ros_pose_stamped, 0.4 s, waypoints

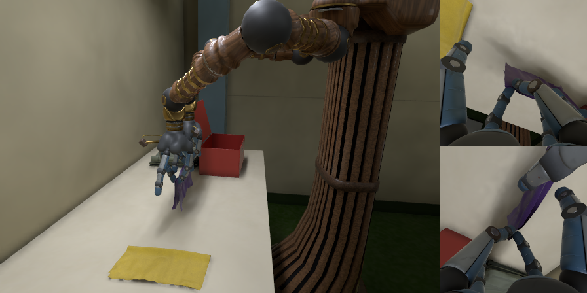R 604 167 156, 0 0 -100, 96 -26 0, 0, tips 0 -8 180, 115 0 177, 0 11 179, -116 0 177. L 604 372 157, 0 0 -100, 96 -28 0, 0, tips 0 9 180, 116 0 177, 0 -10 179, -115 0 177. Base. Camera 373 1265 534, 8 -96 -27, -100 -9 2
right_pose: {position: {x: 0.6044, y: 0.1668, z: 0.1557}, orientation: {x: 0.795, y: 0.607, z: 0.000, w: 0.001}}
right_gripper: {position: 0.0000}
right_thumb: {thumb_x: 0.0000, thumb_y: -0.0082, thumb_z: 0.1801}
right_index: {index_x: 0.1153, index_y: -0.0001, index_z: 0.1771}
right_middle: {middle_x: -0.0004, middle_y: 0.0106, middle_z: 0.1794}
right_ring: {ring_x: -0.1157, ring_y: 0.0001, ring_z: 0.1773}
left_pose: {position: {x: 0.6039, y: 0.3717, z: 0.1567}, orientation: {x: -0.800, y: -0.600, z: 0.001, w: 0.001}}
left_gripper: {position: 0.0000}
left_thumb: {thumb_x: 0.0000, thumb_y: 0.0086, thumb_z: 0.1796}
left_index: {index_x: 0.1159, index_y: 0.0001, index_z: 0.1769}
left_middle: {middle_x: -0.0002, middle_y: -0.0101, middle_z: 0.1792}
left_ring: {ring_x: -0.1155, ring_y: 0.0000, ring_z: 0.1773}
base: {forward: 0.0000, left: 0.0000, turn_left: 0.000}

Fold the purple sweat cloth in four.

right_pose: {position: {x: 0.5997, y: 0.1662, z: 0.1498}, orientation: {x: 0.795, y: 0.607, z: 0.000, w: 0.000}}
right_gripper: {position: 0.0005}
right_thumb: {thumb_x: 0.0000, thumb_y: 0.0161, thumb_z: 0.1636}
right_index: {index_x: 0.1149, index_y: -0.0001, index_z: 0.1773}
right_middle: {middle_x: -0.0004, middle_y: -0.0224, middle_z: 0.1559}
right_ring: {ring_x: -0.1156, ring_y: 0.0001, ring_z: 0.1773}
left_pose: {position: {x: 0.5987, y: 0.3720, z: 0.1506}, orientation: {x: -0.800, y: -0.600, z: 0.001, w: 0.001}}
left_thumb: {thumb_x: 0.0000, thumb_y: -0.0147, thumb_z: 0.1645}
left_index: {index_x: 0.1158, index_y: 0.0001, index_z: 0.1770}
left_middle: {middle_x: -0.0002, middle_y: 0.0216, middle_z: 0.1562}
left_ring: {ring_x: -0.1151, ring_y: 0.0000, ring_z: 0.1775}
